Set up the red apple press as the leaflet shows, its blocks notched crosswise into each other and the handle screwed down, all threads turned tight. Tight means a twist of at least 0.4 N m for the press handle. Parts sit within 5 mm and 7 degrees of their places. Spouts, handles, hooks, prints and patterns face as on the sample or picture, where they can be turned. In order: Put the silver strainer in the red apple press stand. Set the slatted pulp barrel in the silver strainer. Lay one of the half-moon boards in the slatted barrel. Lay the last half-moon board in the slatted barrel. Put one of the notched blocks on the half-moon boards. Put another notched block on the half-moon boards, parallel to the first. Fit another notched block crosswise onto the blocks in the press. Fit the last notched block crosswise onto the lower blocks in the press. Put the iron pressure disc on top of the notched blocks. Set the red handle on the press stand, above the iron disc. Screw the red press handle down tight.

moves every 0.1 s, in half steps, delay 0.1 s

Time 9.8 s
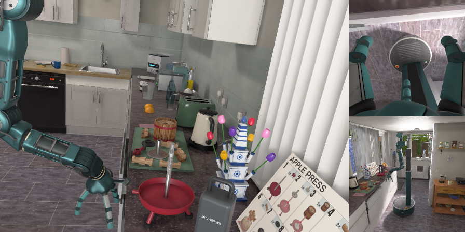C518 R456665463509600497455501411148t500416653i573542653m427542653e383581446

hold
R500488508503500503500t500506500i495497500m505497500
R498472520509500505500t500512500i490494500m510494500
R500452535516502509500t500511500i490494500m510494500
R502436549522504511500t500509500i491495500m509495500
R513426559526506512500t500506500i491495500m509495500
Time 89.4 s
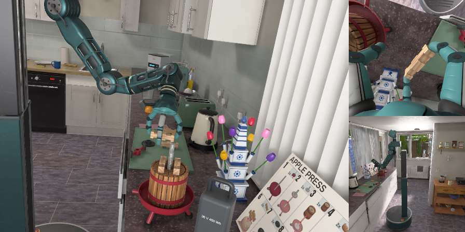C518 R504597493497600494512507599102t500442653i552530653m448530652e446560530

R535426421
R530426415i489494499
R524432409498496499500m512493499
R517440405498494499500i489493500
R508452406500494500500
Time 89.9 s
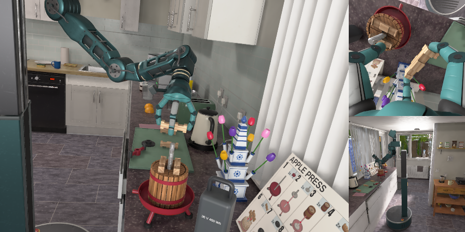C518 R511579470497600493510507599102t500442653i552530652m448530652e457543517

R500462410501494498500i488493500m512493500
R497476428501492498500
R497486447498492499500i487493500m513493500
R498494472498494499500
Ri487492500
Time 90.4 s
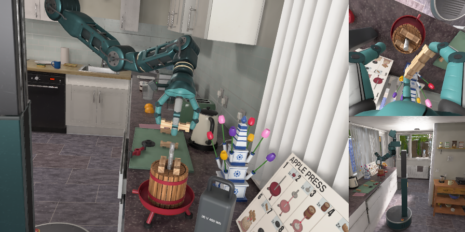C518 R511573453498600494504507600101t500442653i552530652m448530652e457534507

Rm513492500
Ri486492500
Rm514492500
Ri486492500
hold
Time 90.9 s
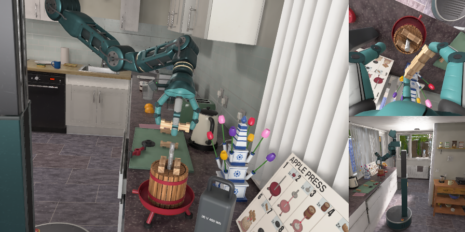C518 R511573453498600493504507600101t500442653i552530652m448530652e457535507

R500508500i485492500m515492500e500510500
R499526502e500526500
R499542502e500540500
R502550501e500546500
R500552500i485491499m516491499e500548500
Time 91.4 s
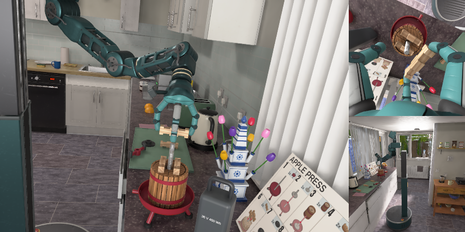C518 R511581454498600493504507600101t500442653i552530652m448530652e457542507

R500546500e500546500
R500532500i484491499e501540498
R500514500
hold
Rm517490499
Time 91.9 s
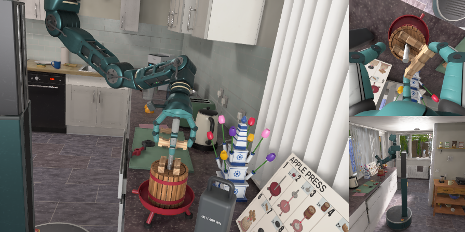C518 R511588454498600493504507600101t500442653i552530652m448530652e457549507

Ri483490499
hold
hold
R498508499
R499516498
R497522495m518490499
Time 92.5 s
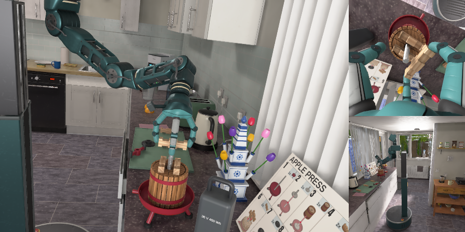C518 R511590453498600493504507600101t500442653i551530652m448530652e457550507

R499522496502500499500i482490499
R499522496
R499520496
R497520495
R499520496i482489499m519489499
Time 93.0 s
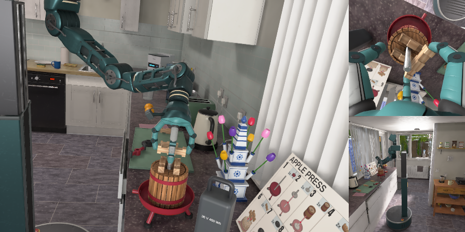C518 R510595452499600494504506600101t500442653i551530652m449530652e456551506

R499522498m519489498
R501520498
R498520499i481489498
R500518500
R500512500m519489498
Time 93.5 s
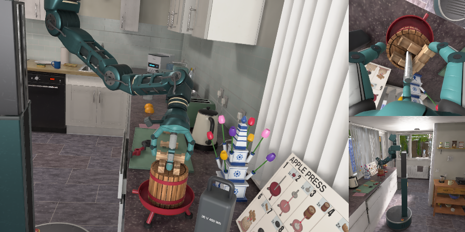C518 R510601452499600494504506600101t500442653i552530652m449530652e455552506

Ri480489498
hold
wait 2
Rt500496500i483490499m516490499
Rt500490500i488493501m511494501
R500502500500500500500i490494502m509495502
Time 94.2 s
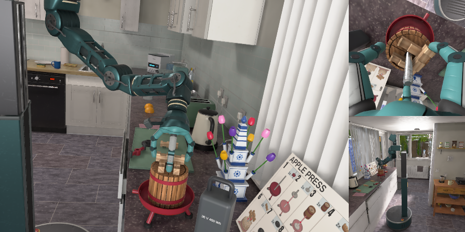C518 R510601451499600494504506600106t500435653i552530653m448530653e455552506

Ri492495502m508496502
Ri493496501m506496501
Ri494497501m505497501
Ri496497501m504498501
Ri497498501m503499501
Ri498499500m501499500
Ri499500500m501500500
Ri500500499m499500500
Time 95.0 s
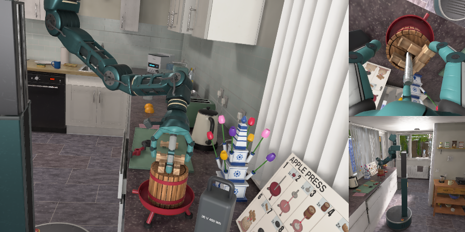C518 R510601451499600495504505600110t500432653i553531654m447531654e455552506

Ri501501500m498501500
Ri502501499m497502499
Ri503502500m497502499
Ri504502499m496502499
Ri504502499
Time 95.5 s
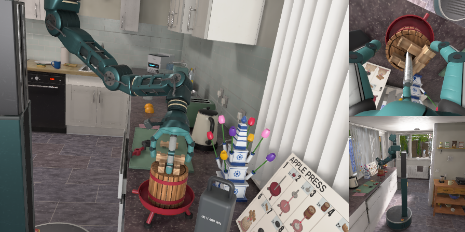C518 R510601452499600494504506600116t500432653i557533653m443533653e455552506

hold
Ri502501500
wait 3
R499476502
R501454504t500497500i502501500m497501500
R512446514494496500500
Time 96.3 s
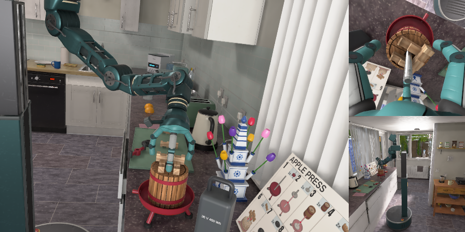C518 R510595452499600494504506600122t500431653i560535653m440534653e456551506

R525454529489494501500
R541474559487490500500
R551494585485490500500
R544512603485492502500
R527522609487496502500
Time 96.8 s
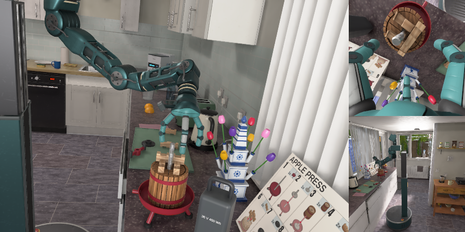C518 R520592468500598483497517598124t500429653i561535653m439535653e460554518

R506534609491502503500
R491544604493506504500
R484554600495508503500
R481562595497506503500
R482566593499506504500
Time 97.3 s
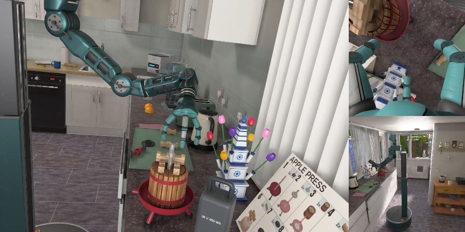C518 R518605497496597476500524597124t500429653i561535653m439535653e456566535

R484568591499504502500
R485570590498504499500
R486572586
R489572578499502498500
R490566568497502497500
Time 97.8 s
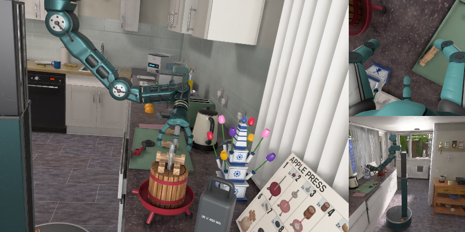C518 R515622517496597474503526596124t500429653i561535653m439535653e451572547

R490560547497502495500
R494548527499502496500
R496528511
hold
hold
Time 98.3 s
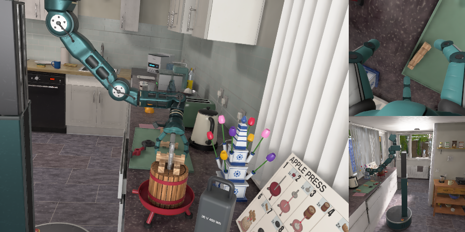C518 R513632524498596473505527596124t500429653i561535653m439535653e450574551

hold
hold
R501518498498500499500
R503536497
R503542497
R502538499
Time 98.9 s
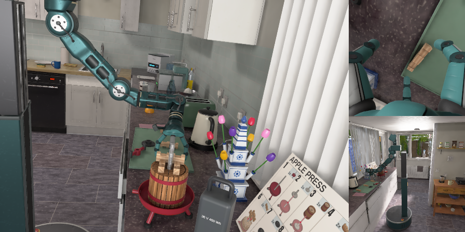C518 R513637524498596472505528596124t500429653i561535653m439535653e451572551

R500534500
R500524500
R500514500
hold
R500500500
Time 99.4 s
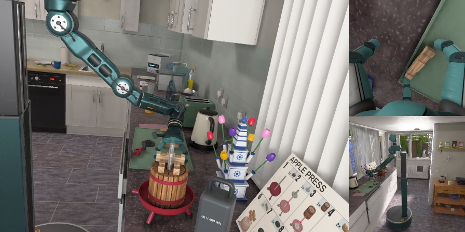C518 R513643524498596472505528596124t500429653i561535653m439535653e454569551

Rt500505500i498499500m502499500
Rt500510500i493496500m507496500
Rt500511500i490494500m510494500
Rt500502500i495497501m505497501
Rt500513500i482490500m518490500
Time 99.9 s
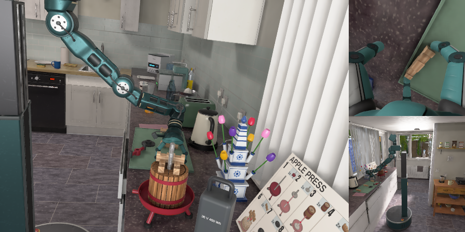C518 R513643524498596472505528596106t500439653i554531653m447531653e454569551

Rt500526497i466481495m534481495
Rt500534494i456475488m544475488
Rt500522495
Rt500478502i499500499m501500499
hold
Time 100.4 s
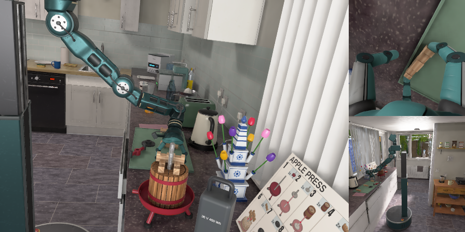C518 R513643524498596472505528596085t500466650i551530653m449530653e454569551

hold
Rm503498499
Ri497498500
Ri496498500m504498500
Ri495497500
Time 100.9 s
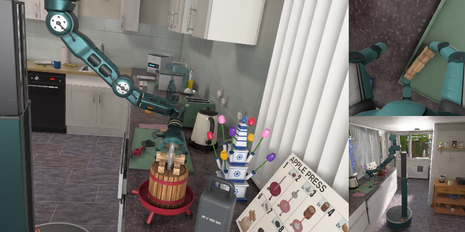C518 R513643524498596472505528596103t500442652i552530652m447530652e454569551

Rm505497500
Ri495497500m505497501
R500498500m506497501
R500486500i494497500
R500474500
R500466500i493496500m507496500
R498466501
R498476501i493496501
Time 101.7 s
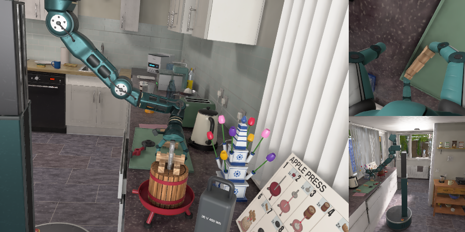C518 R514638524499596472505528596102t500442652i552530652m448530652e451572551

Rm508496500
Ri492495501
hold
Rm508495500
R501496498i491495500
R502478494499500502500m509495501
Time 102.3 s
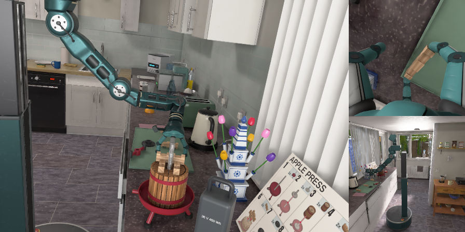C518 R513636524498596472505528596102t500442652i552530653m448530652e451573551

R504458487
R509438471498502501500i490494500m510494501
R510428453498504501500m510494500
R513422437499504502500
R513422424500504500500i489494500
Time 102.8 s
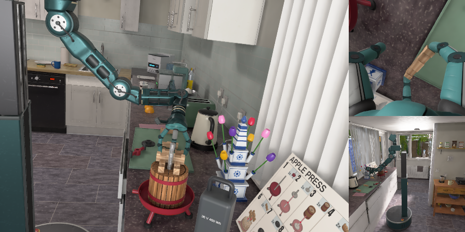C518 R515622517497596471506529595102t500442652i552530653m448530653e453571547

R512424420m511494500
R508426419
R507424416m511494499
R505426416i488493499
R503428415m511493499
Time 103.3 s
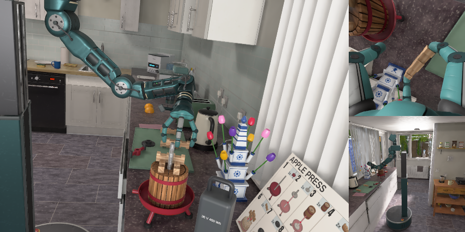C518 R518602495496596471508529595102t500442652i552530653m448530653e457564536

R501430415
R498432411i488493500m512493500
R494434410
R488438409i487493500m513493500
R485442407
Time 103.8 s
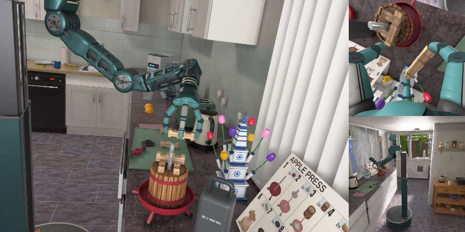C518 R517583470496596471508529595102t500442652i552530652m448530652e461555523

R481448404500498500500m513492499
R480456402
R477470399498498499500m514492499
R474488400498496499500i486492500
R479520425500494500500
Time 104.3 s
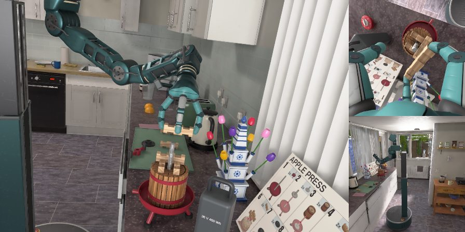C518 R512574447496596471506529595101t500442652i552530652m449530652e460545508

R486548456m514492500
R494566486i485491500
R499568502i485491499
R501560509m515491500
R501550509i485491499
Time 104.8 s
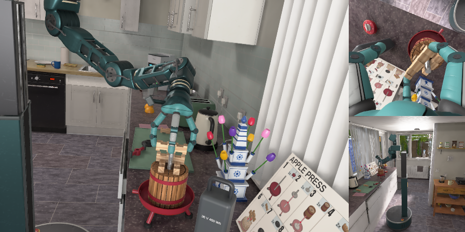C518 R510589439497596471504529596101t500442652i551530652m448530652e456550506

R501528504
hold
R500500500m516491499
Ri484491499
R499500502m517490499
R499506502
